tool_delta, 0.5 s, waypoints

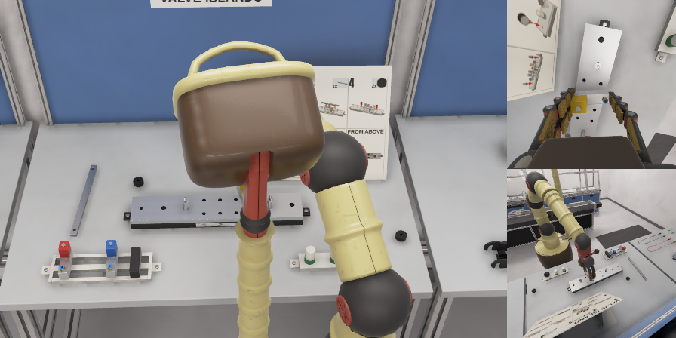R -7 1293 1189, -6 100 5, 28 7 -96, 69. Base. Camera 1386, 1 72 70, 100 -1 0

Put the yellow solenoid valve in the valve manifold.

R522499511493505528493 B500500500
